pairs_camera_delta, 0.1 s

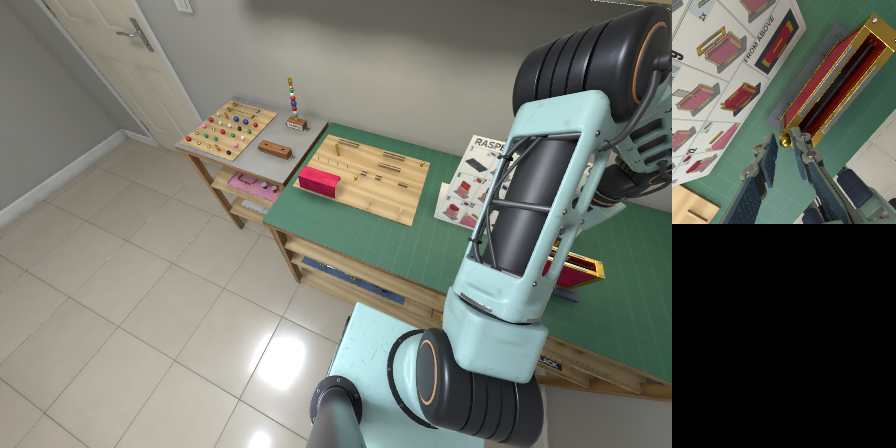R 565 32 639, 1 51 86, 46 76 -46, 22. Base. Camera 720, 0 -52 -85

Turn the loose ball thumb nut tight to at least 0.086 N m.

position x=+0 y=+0 z=-1 rotation rx=-0.5 ry=-9.4 rz=-15.4 | base forward=+0 left=+0 turn_left=+0.0
